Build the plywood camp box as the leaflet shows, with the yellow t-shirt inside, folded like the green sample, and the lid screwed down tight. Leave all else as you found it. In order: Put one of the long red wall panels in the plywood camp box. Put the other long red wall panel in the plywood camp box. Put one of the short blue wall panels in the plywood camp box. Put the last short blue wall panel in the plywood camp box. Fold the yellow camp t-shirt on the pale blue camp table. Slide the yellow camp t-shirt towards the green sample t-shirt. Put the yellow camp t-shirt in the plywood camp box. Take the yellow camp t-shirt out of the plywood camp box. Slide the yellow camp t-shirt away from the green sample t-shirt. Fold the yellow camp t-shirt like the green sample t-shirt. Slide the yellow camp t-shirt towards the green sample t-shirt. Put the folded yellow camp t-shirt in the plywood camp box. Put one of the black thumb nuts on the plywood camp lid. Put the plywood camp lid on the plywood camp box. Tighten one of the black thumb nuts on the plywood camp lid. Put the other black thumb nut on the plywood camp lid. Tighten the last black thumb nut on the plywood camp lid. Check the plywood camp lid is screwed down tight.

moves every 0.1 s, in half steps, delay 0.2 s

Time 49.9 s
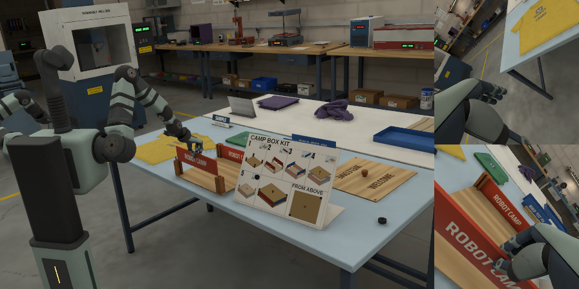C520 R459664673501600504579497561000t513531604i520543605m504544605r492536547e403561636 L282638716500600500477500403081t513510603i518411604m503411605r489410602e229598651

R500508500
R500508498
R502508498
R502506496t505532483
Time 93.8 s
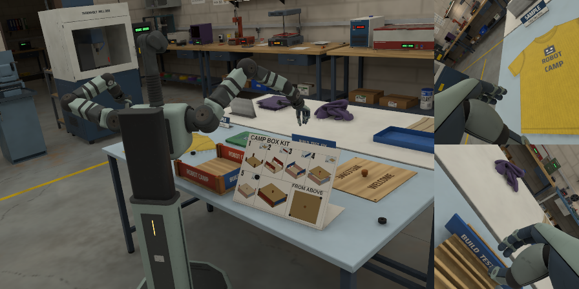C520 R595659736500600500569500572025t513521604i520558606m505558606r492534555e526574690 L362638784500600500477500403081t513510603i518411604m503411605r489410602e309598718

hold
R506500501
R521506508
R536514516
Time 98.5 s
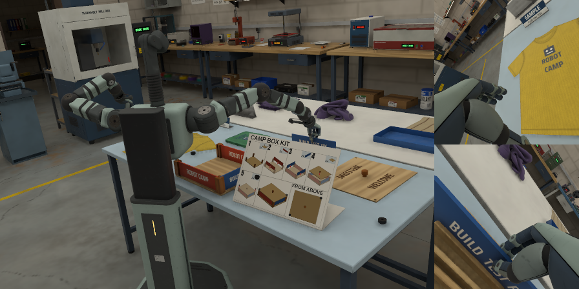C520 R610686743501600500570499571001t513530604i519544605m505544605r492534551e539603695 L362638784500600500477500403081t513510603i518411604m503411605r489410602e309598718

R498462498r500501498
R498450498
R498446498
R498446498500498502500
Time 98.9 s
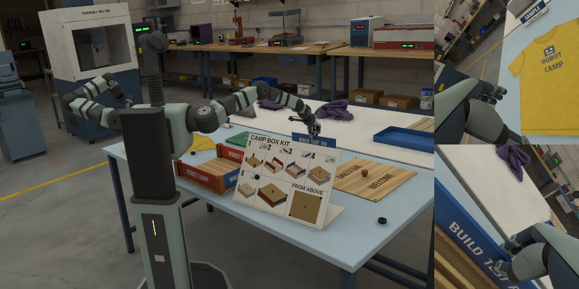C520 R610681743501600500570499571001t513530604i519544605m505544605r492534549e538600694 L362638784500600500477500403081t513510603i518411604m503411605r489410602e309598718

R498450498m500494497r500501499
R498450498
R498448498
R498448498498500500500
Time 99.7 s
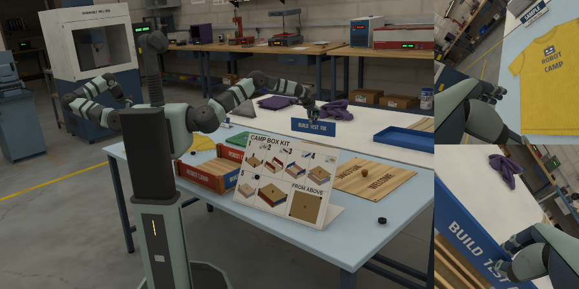C520 R610661743500600500570501572001t513530604i519544606m506544605r492536547e535588691 L362638784500600500477500403081t513510603i518411604m503411605r489410602e309598718

hold
hold
B498506500
B493515500
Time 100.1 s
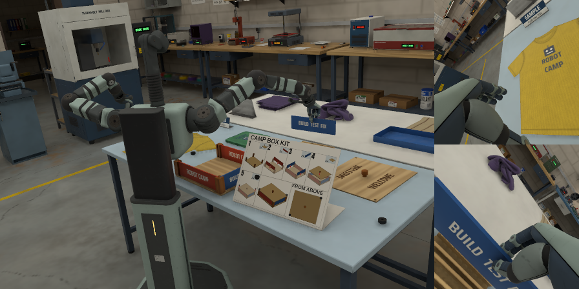C520 R610659743500600500570501572001t513530604i519544606m506544605r492536547e535588691 L362638784500600500477500403081t513510603i518411604m503411605r489410602e309598718

B488526500
B484536500
B481546500
B478551500
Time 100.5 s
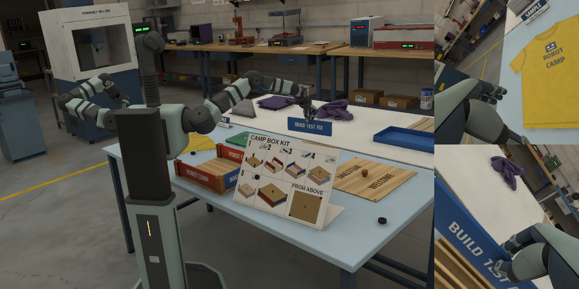C520 R602660742499600500570501572001t513530604i519544606m506544605r492536547e529587690 L355637783499600500477499403081t513510603i518411604m503411605r489410602e303599717

B475556500
B474559499
B474560499
B474560500
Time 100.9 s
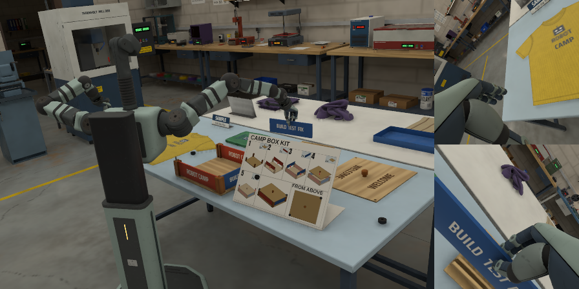C520 R576659739500600499570501572001t513530604i519544606m506544605r492536547e505587687 L329638780500600500477500403081t513510603i518411604m503411605r489410602e279599714

B475557500
B478551500
B481544500
B485535500
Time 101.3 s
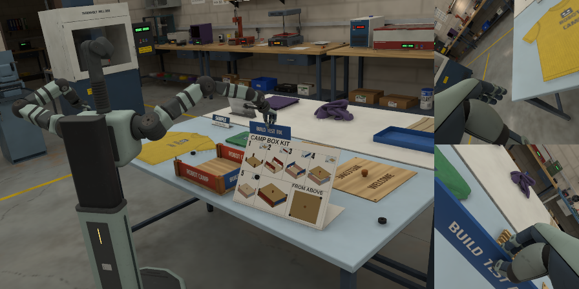C520 R549658735500600500570501571001t513530604i519544606m506544605r492536547e478588683 L301638776500600500477500403081t513510603i518411604m503411605r489410602e252598711

B489526500
B493516500
hold
hold
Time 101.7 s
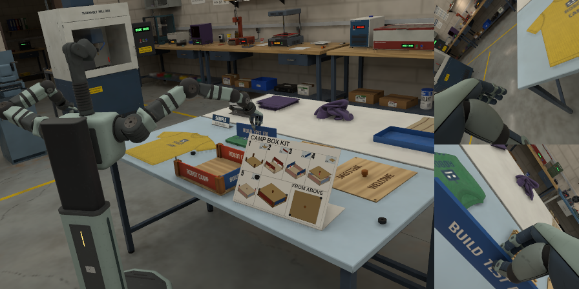C520 R533658733500600499570500571001t513530604i519544606m506544605r492536547e460588681 L286638774500600500477500403081t513510603i518411604m503411605r489410602e234598709

hold
hold
hold
Rt502513496i499493497
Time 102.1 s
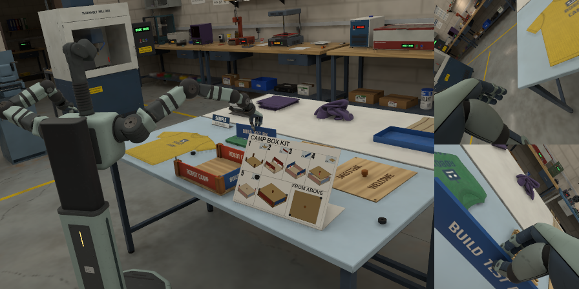C520 R534659733499600499570501571001t513530604i519544606m506544605r492536547e459588681 L286638774499600500477499403081t513510603i518411604m503411605r489410602e233598708

hold
hold
hold
R490498497500494500500
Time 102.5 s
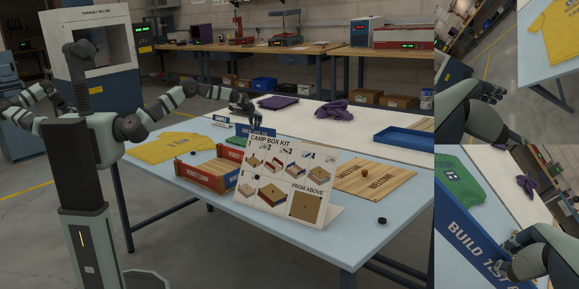C520 R533659733500600500570501572001t513530604i520544605m506544605r492536547e458588681 L286638774500600500477500403081t513510603i518411604m503411605r489410602e233598708

R477496495502488500500
R465494494502482500500
R457496493502476500500
R453496496500474500500
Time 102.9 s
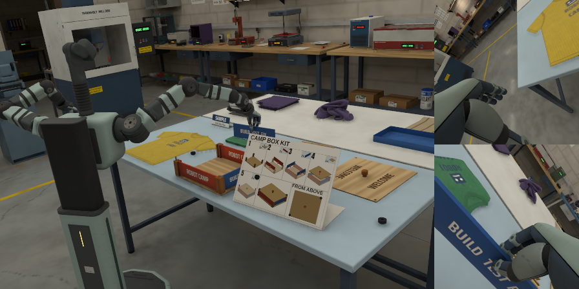C520 R530659732500600500566500576001t513530604i520544605m506544605r492536547e458586680 L286638774500600500477500403081t513510603i518411604m503411605r489410602e233598708

R451498496500474502500
R453498496502474502500
R453498494502474502500
R453496494502474500500
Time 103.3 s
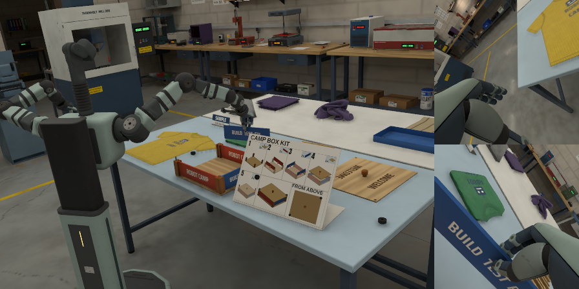C520 R520659732499600501550500587001t513530604i520544605m506544605r492536547e456581678 L286638774500600500477500403081t513510603i518411604m503411605r489410602e233598708

R453496494502474500500
R453498494500474502500
R453498494500474502500
R453498494502472500500
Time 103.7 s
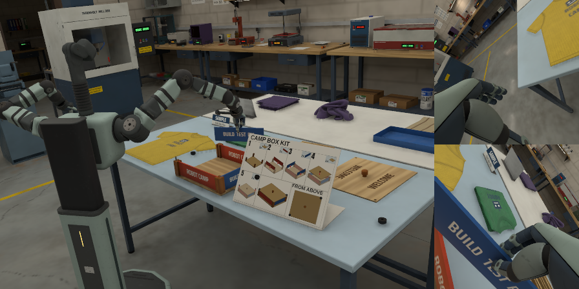C520 R511658731499600502532498595001t513530604i520544605m506544605r492536547e454577676 L286638774500600500477500403081t513510603i518411604m503411605r489410602e233598708

R455496495502472500500
R455498495502474502500
R453498494502474502500
R453498494500474502500
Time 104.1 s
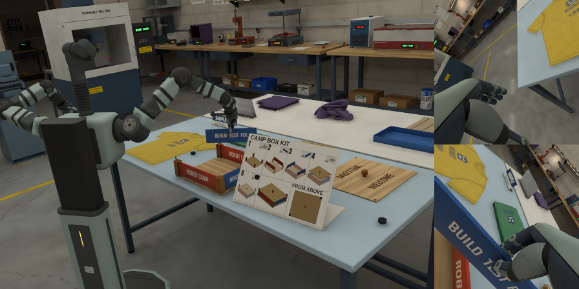C520 R501658730498600503512497599001t513530604i520544605m506544605r492536547e452574675 L286638774500600500477500403081t513510603i518411604m503411605r489410602e233598708

R453496494500474502500
R453498494502474500500
R455498493502474500500
R455498495502474502500
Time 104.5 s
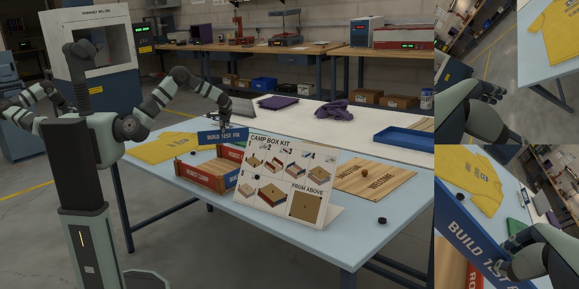C520 R491658729496600503492496600001t513530604i520544605m506544605r492536547e451572675 L286638774500600500477500403081t513510603i518411604m503411605r489410602e233598708

R453498496502474502500
R453498494500474500500
R455498493500474500500
R453496496502474502500
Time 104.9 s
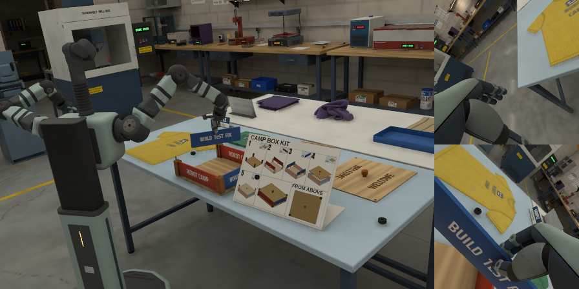C520 R481658728495600504473495596001t513530604i520544605m506544605r492536547e449571675 L286638774500600500477500403081t513510603i518411604m503411605r489410602e233598708

R453498496502474502500
R455498493502474502500
R455498493500474502500
R453498494500474500500
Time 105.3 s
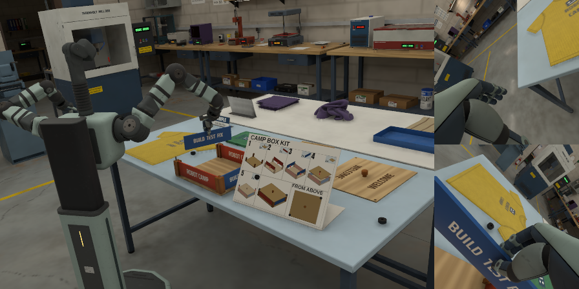C520 R471658728494600504455494589001t513530604i520544605m506544605r492536547e447569677 L286638774500600500477500403081t513510603i518411604m503411605r489410602e233598708

R455498493502474500500t503513495i498493497
R463498494502480502500
R473498497502486502500
R486498498500492500500
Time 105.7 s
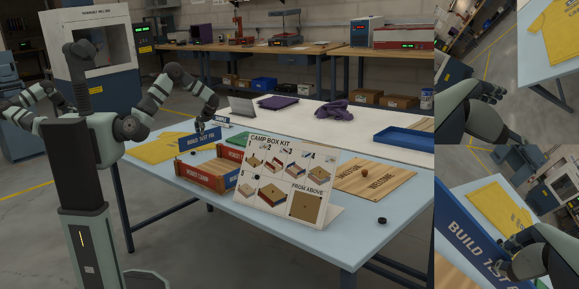C520 R461658727493600504439493579001t514530604i520544605m506544605r492536547e444568679 L286638774500600500477500403081t513510603i518411604m503411605r489410602e233598708

hold
hold
hold
R500502496
